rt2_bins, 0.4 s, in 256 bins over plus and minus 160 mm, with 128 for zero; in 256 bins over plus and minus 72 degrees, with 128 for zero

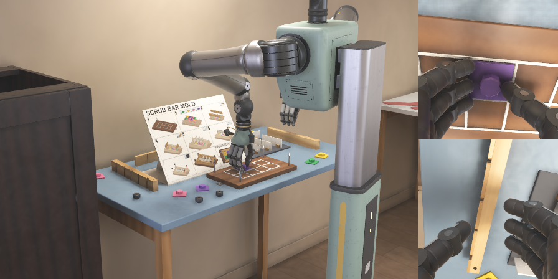R 396 -554 941, 0 0 -100, 0 100 0, 35, tips 0 -27 145, 23 25 146, 0 25 146, -23 25 146. L 364 -59 879, 0 -1 -100, -24 -97 1, 29, tips 0 23 144, 23 -23 146, 0 -23 146, -23 -23 147. Base. Camera -744 1868 1638, 53 -80 -28, -84 -55 -1

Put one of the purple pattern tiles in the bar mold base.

0 128 128 128 128 128 128 183 128 128 128 128 128 128 128 128 128 128 128 128 128 128 128 128 128 128 181 128 149 136 128 118 132 128 118 132 128 115 132 128 128 128
